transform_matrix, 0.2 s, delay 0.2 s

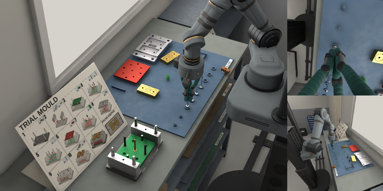R 333 97 66, 1 0 -100, 61 79 0, 4. Base. Camera -127 1411 1331, 34 -66 -67, -89 -45 -1
matrix: -0.792 0.610 0.009 0.333 0.610 0.792 -0.004 0.097 -0.009 0.002 -1.000 0.066; gripper: 0.004
base: 0.000 0.000 0.000

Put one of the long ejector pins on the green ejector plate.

matrix: -0.797 0.604 0.010 0.327 0.604 0.797 -0.001 0.151 -0.009 0.005 -1.000 0.108; gripper: 0.000
